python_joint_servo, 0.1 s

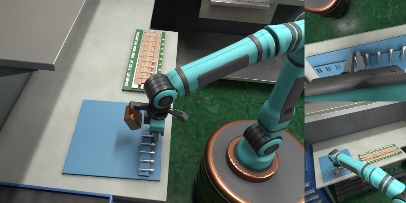R joints -18 -3 108 0 75 25, 592 175 28, 0 0 -100, 12 99 0, 9. Camera 684 813 896, -7 -68 -73, -100 6 5
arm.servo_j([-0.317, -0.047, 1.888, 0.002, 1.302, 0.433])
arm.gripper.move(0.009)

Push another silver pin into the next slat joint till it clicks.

arm.servo_j([-0.296, -0.063, 1.865, 0.002, 1.340, 0.412])
arm.gripper.move(0.000)
